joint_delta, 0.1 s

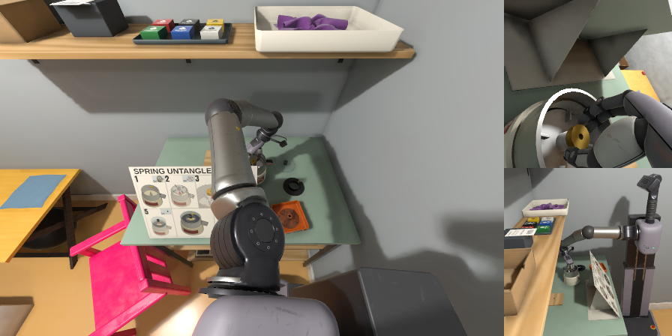R joints 123 65 -79 75 -107 92 16, 85 -575 117, 0 0 -100, 86 52 0, 28, tips 12 19 104, 20 59 105, 5 60 105, -8 34 51. Torso joints 827. Base. Head -86 52. Camera 55 -79 693, 5 -62 -79, -100 -7 0

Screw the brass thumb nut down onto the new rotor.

R447510583373293543312497t501504500i500498501m500497501r500500505 B500500500
